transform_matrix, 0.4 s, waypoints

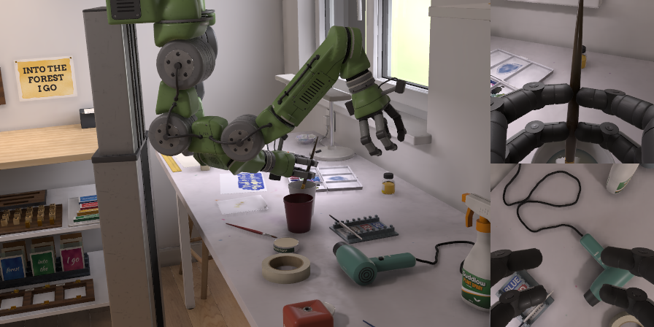R 526 -321 283, 40 -12 -91, -49 -87 -10, 46, tips 18 -31 131, 18 31 131, -18 31 131, -18 -31 131. L 398 70 136, 83 48 -29, 50 -86 0, 1, tips 15 10 132, 18 -7 131, -18 -9 130, -18 10 130. Base. Camera 170 -1657 649, 2 96 -27, 100 -4 -5
right matrix: 0.775 -0.491 0.398 0.526 -0.486 -0.866 -0.121 -0.321 0.404 -0.100 -0.909 0.283; gripper: 0.046; thumb: 0.018 -0.031 0.131; index: 0.018 0.031 0.131; middle: -0.018 0.031 0.131; ring: -0.018 -0.031 0.131
left matrix: 0.253 0.505 0.825 0.398 0.145 -0.863 0.483 0.070 0.956 -0.002 -0.292 0.136; gripper: 0.001; thumb: 0.015 0.010 0.132; index: 0.018 -0.007 0.131; middle: -0.018 -0.009 0.130; ring: -0.018 0.010 0.130
base: 0.000 0.000 0.000

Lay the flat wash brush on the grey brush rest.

right matrix: 0.775 -0.491 0.398 0.526 -0.486 -0.866 -0.121 -0.322 0.404 -0.100 -0.909 0.283; thumb: 0.018 -0.031 0.130; middle: -0.018 0.032 0.131
left matrix: 0.254 0.505 0.825 0.398 0.145 -0.863 0.483 0.069 0.956 -0.003 -0.292 0.137; gripper: 0.000; thumb: 0.018 -0.011 0.112; index: 0.019 0.019 0.111; middle: -0.017 0.020 0.105; ring: -0.018 -0.020 0.105
